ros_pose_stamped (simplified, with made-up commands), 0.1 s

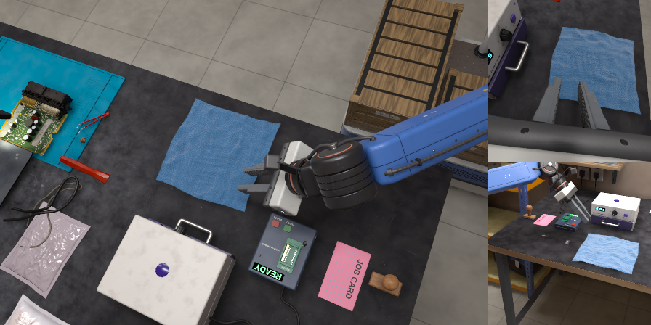R -533 -744 886, -68 -2 -73, -4 100 0, 30. Camera -346 -954 1694, -24 28 -93, 92 37 -13
pose: {position: {x: -0.5325, y: -0.7444, z: 0.8860}, orientation: {x: 0.018, y: -0.931, z: 0.005, w: 0.365}}
gripper: {position: 0.0300}

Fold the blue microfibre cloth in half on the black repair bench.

pose: {position: {x: -0.5448, y: -0.7660, z: 0.8681}, orientation: {x: 0.019, y: -0.928, z: 0.008, w: 0.371}}
